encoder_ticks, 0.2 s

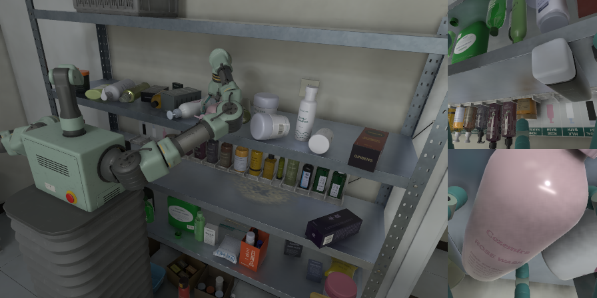R joints 114 36 -75 74 151 -137 8, 567 -231 1383, 23 15 -96, 5 98 16, 119, tips 0 -68 146, 59 33 147, -58 34 147. L joints -47 66 50 139 102 -83 -34, 326 395 1071, 46 -25 -85, 2 96 -27, 142, tips 0 82 147, 71 -41 147, -71 -41 147. Torso joints 497. Base. Camera -490 -776 1766, 81 38 -44, 45 -89 5
3345,2456,1195,2886,3766,494,2145,119,0,-68,146,59,33,147,-58,34,147,1509,2801,2617,3624,3212,1103,1662,142,0,82,147,71,-41,147,-71,-41,147,497,0,0,2048

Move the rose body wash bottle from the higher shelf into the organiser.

3367,2439,1150,2903,3768,466,2168,119,0,-68,146,59,33,147,-58,33,147,1509,2801,2617,3624,3212,1103,1662,142,0,82,147,71,-41,147,-71,-41,147,497,0,0,2048
